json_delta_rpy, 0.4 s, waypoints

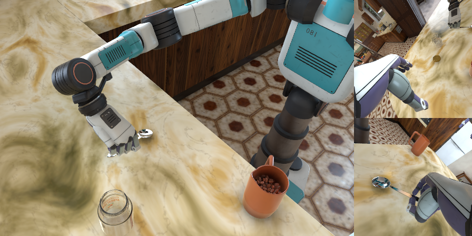R 584 -178 42, 0 0 -100, -28 96 0, 0, tips 18 36 104, 19 58 104, 7 32 72, -8 29 65, -17 30 58. L 527 312 285, 0 0 -100, -87 50 0, 93, tips 15 10 122, 21 -103 119, 4 -105 123, -13 -106 119, -28 -102 98. Camera 810 234 658, -48 -48 -73, -75 65 6

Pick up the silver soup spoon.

{"right": {"position": {"x": -9.8, "y": 17.2, "z": 72.2}, "rotation": {"roll": -0.7, "pitch": -1.3, "yaw": -5.2}, "thumb": {"thumb_x": 0.2, "thumb_y": 5.1, "thumb_z": -2.8}, "index": {"index_x": 1.1, "index_y": -5.7, "index_z": -3.3}, "middle": {"middle_x": 0.0, "middle_y": 0.1, "middle_z": -1.5}, "ring": {"ring_x": -0.8, "ring_y": 0.1, "ring_z": -1.7}, "little": {"little_x": 1.0, "little_y": 0.5, "little_z": -0.4}}, "left": {"position": {"x": -1.7, "y": 0.7, "z": -0.1}}}
